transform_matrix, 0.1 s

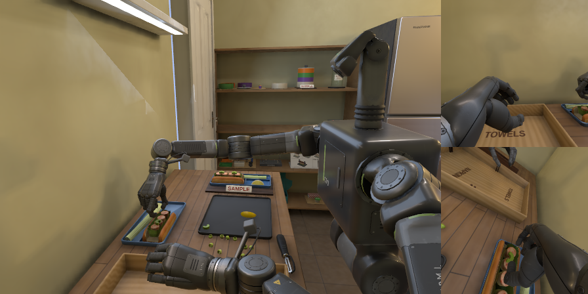R 594 -128 950, -9 1 -100, 24 97 -1, 22, tips 17 21 107, 17 72 108, 6 43 73, -10 40 64, -22 40 57. L 488 182 1003, 58 -58 -57, -79 -22 -58, 29, tips 15 -25 125, 21 -69 126, 4 -69 125, -12 -70 121, -27 -72 109. Base. Camera 334 699 1404, 6 -96 -26, -100 -5 -2
right matrix: -0.966 0.240 -0.092 0.594 0.240 0.971 0.009 -0.128 0.091 -0.013 -0.996 0.950; gripper: 0.022; thumb: 0.017 0.021 0.107; index: 0.017 0.072 0.108; middle: 0.006 0.043 0.073; ring: -0.010 0.040 0.064; little: -0.022 0.040 0.057
left matrix: -0.210 -0.786 0.581 0.488 -0.786 -0.218 -0.579 0.182 0.582 -0.578 -0.572 1.003; gripper: 0.029; thumb: 0.015 -0.025 0.125; index: 0.021 -0.069 0.126; middle: 0.004 -0.069 0.125; ring: -0.012 -0.070 0.121; little: -0.027 -0.072 0.109
base: 0.000 0.000 0.000

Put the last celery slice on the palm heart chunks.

right matrix: -0.991 0.094 -0.093 0.571 0.095 0.995 -0.005 -0.137 0.092 -0.014 -0.996 0.957; thumb: 0.017 0.022 0.107; index: 0.017 0.073 0.107; middle: 0.006 0.043 0.074; ring: -0.010 0.040 0.066; little: -0.022 0.040 0.059
left matrix: -0.210 -0.786 0.582 0.488 -0.787 -0.217 -0.578 0.182 0.580 -0.579 -0.573 1.003; index: 0.021 -0.069 0.125; middle: 0.004 -0.068 0.125; ring: -0.012 -0.069 0.121
